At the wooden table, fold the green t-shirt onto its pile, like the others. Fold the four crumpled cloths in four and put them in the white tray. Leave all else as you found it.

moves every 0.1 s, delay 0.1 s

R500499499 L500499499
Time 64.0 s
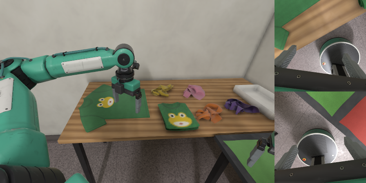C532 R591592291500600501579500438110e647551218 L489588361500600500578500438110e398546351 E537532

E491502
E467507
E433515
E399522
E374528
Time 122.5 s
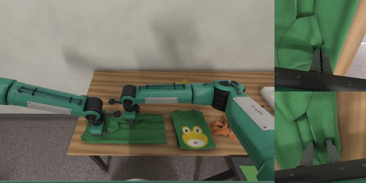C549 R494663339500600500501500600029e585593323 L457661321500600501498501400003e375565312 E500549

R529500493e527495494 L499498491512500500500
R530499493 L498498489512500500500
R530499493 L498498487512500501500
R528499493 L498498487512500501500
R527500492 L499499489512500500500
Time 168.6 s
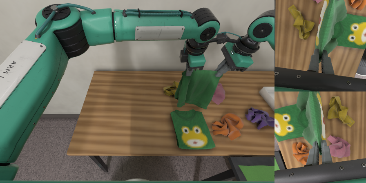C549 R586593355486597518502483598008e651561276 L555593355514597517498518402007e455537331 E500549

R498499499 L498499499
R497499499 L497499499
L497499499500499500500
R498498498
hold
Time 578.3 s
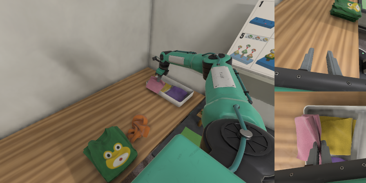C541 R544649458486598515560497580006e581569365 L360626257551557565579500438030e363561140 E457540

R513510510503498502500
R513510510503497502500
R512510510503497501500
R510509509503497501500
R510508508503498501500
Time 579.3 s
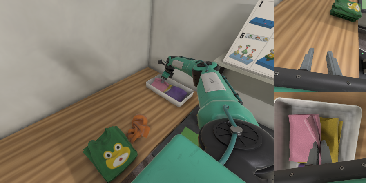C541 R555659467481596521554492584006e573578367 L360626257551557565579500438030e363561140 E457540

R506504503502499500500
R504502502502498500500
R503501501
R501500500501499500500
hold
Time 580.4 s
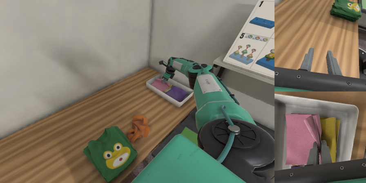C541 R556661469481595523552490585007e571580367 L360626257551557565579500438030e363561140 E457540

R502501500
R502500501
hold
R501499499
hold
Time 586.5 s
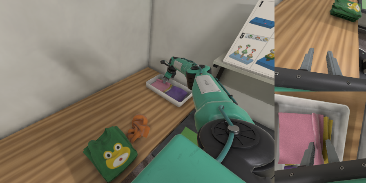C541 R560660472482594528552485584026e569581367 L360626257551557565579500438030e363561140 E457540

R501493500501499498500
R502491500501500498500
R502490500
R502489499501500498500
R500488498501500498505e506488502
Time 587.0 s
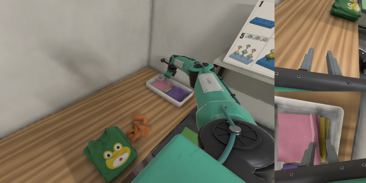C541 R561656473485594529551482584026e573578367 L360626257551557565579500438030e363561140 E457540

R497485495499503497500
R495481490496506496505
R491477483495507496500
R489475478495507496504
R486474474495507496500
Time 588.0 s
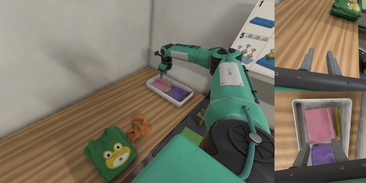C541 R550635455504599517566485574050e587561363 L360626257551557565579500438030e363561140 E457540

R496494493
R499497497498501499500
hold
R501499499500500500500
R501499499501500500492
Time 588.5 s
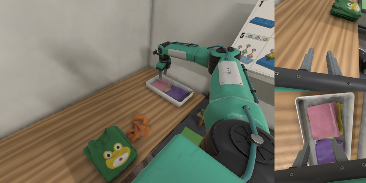C541 R549634453507599513568486572050e586560364 L360626257551557565579500438030e363561140 E457540

R500501501503498501500
R498504504505496501491
R497509507507494502500
R495513510507494502492
R495517513507494502500
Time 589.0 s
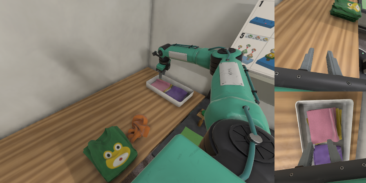C541 R548638456503597522563481575025e587562363 L360626257551557565579500438030e363561140 E457540

R494519516508494502492
R495521517508494502500e488507505
R494521517507494502492
R495520516507495502500
R496520514508495502492
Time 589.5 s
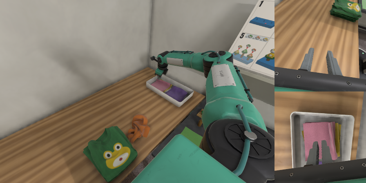C541 R545649465497594534556473578008e581567366 L360626257551557565579500439030e363561140 E457540

R498518512508494502500
R500515509507494502500
R502513507
R503511505502499500500
R502510504
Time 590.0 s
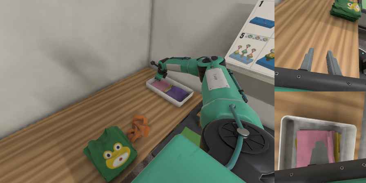C541 R545658471493590542551467579000e578572366 L360626257551557565579500438030e363561140 E457540

R503509504
R503507504
R504505503
R504503503
R504502504
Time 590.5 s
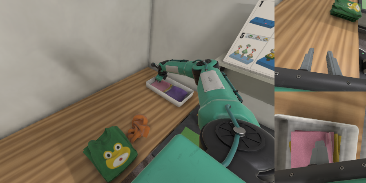C541 R546662473493590543551466579000e574576367 L360626257551557565579500438030e363561140 E457540

R504501504
R504501504
R504500504
R505500504
R505500504
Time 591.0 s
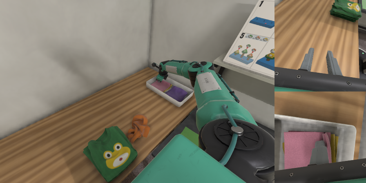C541 R548663476493590543551467579000e571578368 L360626257551557565579500438030e363561140 E457540

R504500505
R504499505
R504500505
R505499505
R504499504
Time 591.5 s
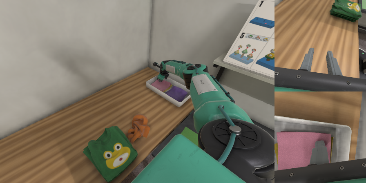C541 R550663479493590542551467579000e565582368 L360626257551557565579500438030e363561140 E457540

R504499503
R503500501
hold
R501498499
hold
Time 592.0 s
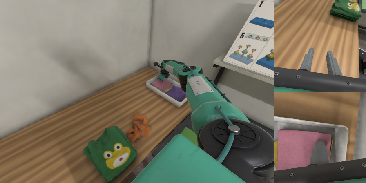C541 R552664480493590543551466579000e562584369 L360626257551557565579500438030e363561140 E457540

hold
hold
R500499499
R501500499
R501501499
R501501499
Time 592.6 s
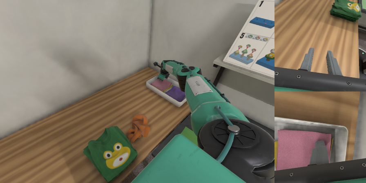C541 R552664481493590543551466579000e560585369 L360626257551557565579500438030e363561140 E457540

R501501499
hold
hold
hold
R500496497
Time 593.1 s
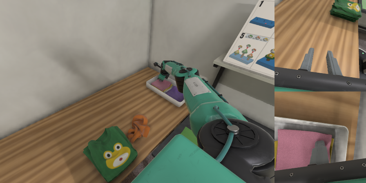C541 R552665481493590543551466579000e558586369 L360626257551557565579500438030e363561140 E457540

R500494497
R501489497
R500486496
R500484494
R500484493500500500510e516483500
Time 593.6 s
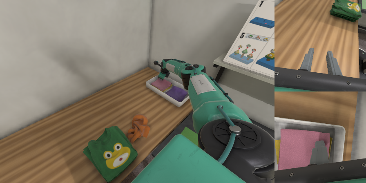C541 R552660480493590543551466579000e567580368 L360626257551557565579500438030e363561140 E457540

R500482491498502500508
R498481489496503500512
R496479484495504500500
R495477480495504500507
R495475476495505500500
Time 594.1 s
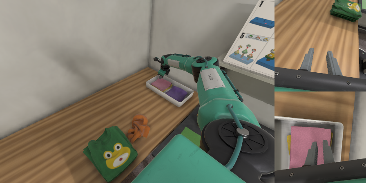C541 R551650473496593537555471578020e577570367 L360626257551557565579500438030e363561140 E457540

R494475475495505500506
R493476475495504500500
R493477476495504500507
R493480477495504500500
R494482480495504500507
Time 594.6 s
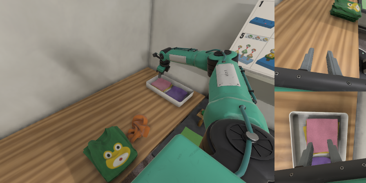C541 R547639461498595530561477576033e587563363 L360626257551557565579500438030e363561140 E457540

R496487485494504500500
R497491490495504500500
R498495495497503500500
hold
hold
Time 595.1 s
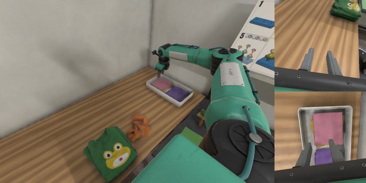C541 R545635457500597523566482573040e587561363 L360626257551557565579500438030e363561140 E457540

hold
R499499496498499500500
R498499492497498500500e497497502
R495499486496498500500
R494499481496498499500
R491499475496498499500
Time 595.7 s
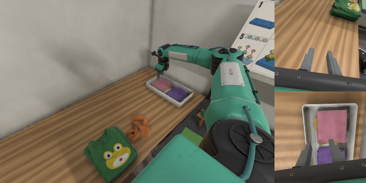C541 R543636452500598518563486576040e588561362 L360627257551557565579500438030e363561140 E457540

R489498471496498500500
R487498468496498500500
R486499465496497500500
R486499462496497500500
R486499460495498500500
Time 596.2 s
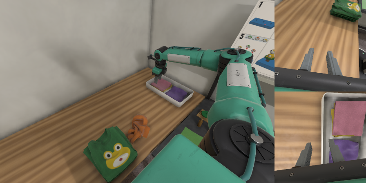C541 R536636435500599512560491580040e595561359 L360626257551557565579500438030e363561140 E457540

R485499459495498500500
R485500459495498500500
R486499460496498500500
R486499461496498500500
R488499464496498500500
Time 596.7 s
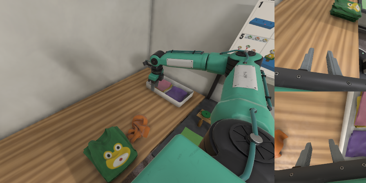C541 R528636415500600504557496582040e600561356 L360626257551557565579500438030e363561141 E457540

R490500466495498499500
R491501468497498499500
R491502468499497500500
R492504467499497501500
R492506466499497501500
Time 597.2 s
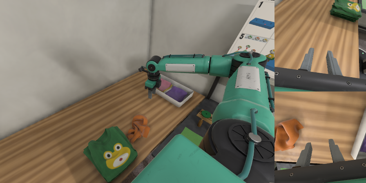C541 R523637398500600500553499585040e603561354 L360626257551557565579500438030e363561141 E457540

R492509465500498500500
R492511464500498500500
R492512463500497500500
R493513464500497500500
R493513464499497500500
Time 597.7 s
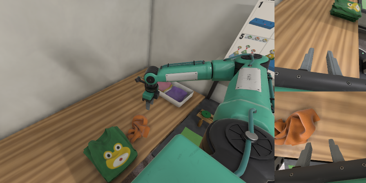C541 R518643379500600501549499587040e604563353 L360626258551557565579500438030e363561141 E457540

R494513466499497500500
R494514467
R495514469500498501500e494498506
R496512473500497501500
R496510477500497500500
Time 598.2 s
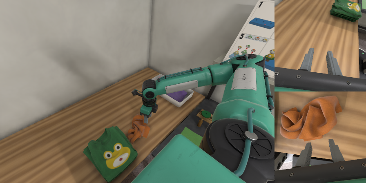C541 R515650363500600501545499589040e602563354 L360626258551557565579500438030e363561141 E457540

R497510479499497500500
R497508483500497500500
R499506488500498500500
R500503492500498500500
R500501496
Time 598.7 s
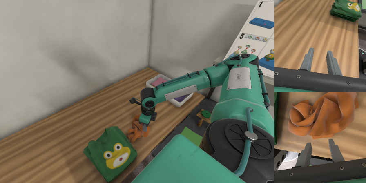C541 R514654356500600500541500591040e599564356 L360626258551557565579500438030e363561141 E457540

R500500498500499500500
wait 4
R501500500
hold
hold
R501499500
hold
hold
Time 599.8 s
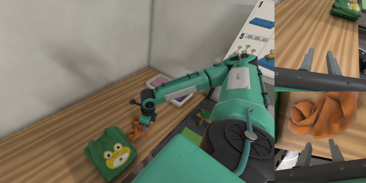C541 R513654356500600500540500592040e599564356 L360626258551557565579500438030e363561141 E457540

R501502500500499500500
R501506500
R501511500500498500500
R500515501
R501517501500498501500
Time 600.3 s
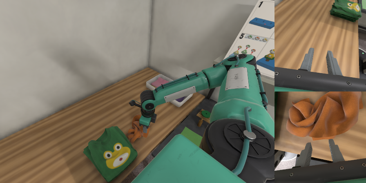C541 R513659356501600500538500593040e598565357 L360626258551557565579500438030e363561141 E457540

R501517501500498501497
R501516500500498500500
R500514500
R501511500500499500500
R501508500
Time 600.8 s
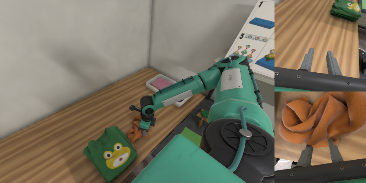C541 R514667357500600500535500594037e595567359 L360626258551557565579500438030e363561141 E457540

R501507499e494499504
R501507499
R500505500
R501503500
hold
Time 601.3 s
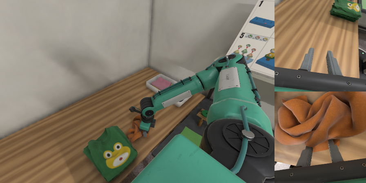C541 R513669357500600500535500594037e593567360 L360625258551557565579500438030e363561141 E457540

hold
hold
R501503500500500500496
hold
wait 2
R501503499499500500494
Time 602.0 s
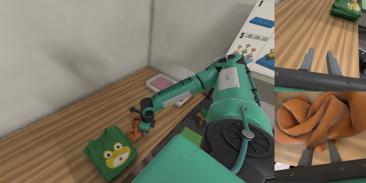C541 R513669357501600501535499594033e593567360 L360626258551557565579500438030e363561141 E457540

hold
R501503499499500501495
hold
R501503499499500500494
hold
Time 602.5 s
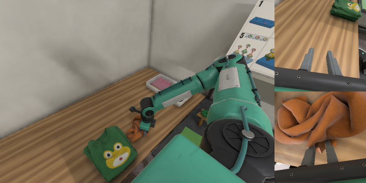C541 R513669357500600501535499594018e593567360 L360625258551557565579500438030e363561141 E457540

R501502499499500500495
hold
hold
R501502498500500500495
hold
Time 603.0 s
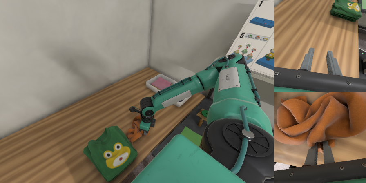C541 R513669357500600500535499594008e593567360 L360625258551557565579500438030e363561141 E457540

hold
R502502499499501500492
hold
R502501500
hold
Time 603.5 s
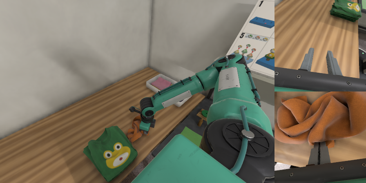C541 R513669357500600500535500594002e593567360 L360625258551557565579500438030e363561141 E457540

R501500500500500500500
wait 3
R501498500
R501494500
R501489501
R500485501
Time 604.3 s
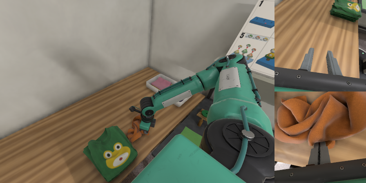C541 R514667357500600500535500594002e594566359 L360625257551557565579500438030e363561140 E457540

R500482501
R499480502
R498477504500498500500
R497475505500496500500
R495470507500495500500
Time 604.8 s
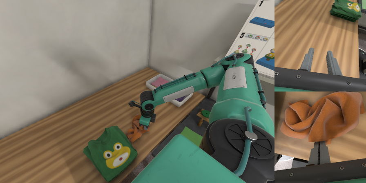C541 R513657358500600500534500594002e598564357 L360625258551557565579500438030e363561140 E457540

R494466509500496500500
R492462512500496500500
R490459514500495500500
R488457515499495500500e493490503
R487455516499496500500e490488505
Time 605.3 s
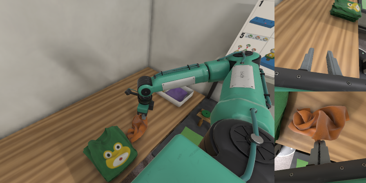C541 R509638364500600500526500597002e598560357 L360625258551557565579500438030e363560141 E457540

R486454517500496500500e487488507
R485454518500495500500e486490508
R484455518500495500500e483489509
R485457518500496500500e482488509
R485459518501496500500e481488509
